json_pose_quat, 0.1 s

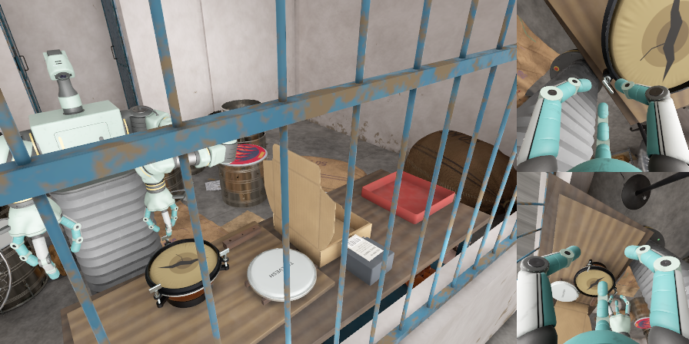R 611 -163 366, 0 0 -100, -99 11 0, 74, tips 0 -45 146, 39 22 147, -39 22 147. L 401 128 184, 0 0 -100, 100 -5 0, 41, tips 0 29 147, 24 -14 146, -25 -14 146. Base. Camera 1303 -79 822, -74 49 -46, 57 82 -6
{"right": {"position": [0.611, -0.163, 0.366], "rotation": [0.000, 0.668, -0.744, 0.002], "gripper": 0.074, "thumb": [0.000, -0.045, 0.146], "index": [0.039, 0.022, 0.147], "middle": [-0.039, 0.022, 0.147]}, "left": {"position": [0.401, 0.128, 0.184], "rotation": [0.000, 0.725, 0.689, 0.000], "gripper": 0.041, "thumb": [0.000, 0.029, 0.147], "index": [0.024, -0.014, 0.146], "middle": [-0.025, -0.014, 0.146]}, "base": [0.000, 0.000, 0.000]}

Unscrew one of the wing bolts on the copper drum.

{"right": {"index": [0.039, 0.023, 0.147], "middle": [-0.039, 0.023, 0.147]}, "left": {"position": [0.403, 0.128, 0.172], "gripper": 0.022, "thumb": [0.000, 0.017, 0.147], "index": [0.014, -0.008, 0.146], "middle": [-0.015, -0.009, 0.146]}}
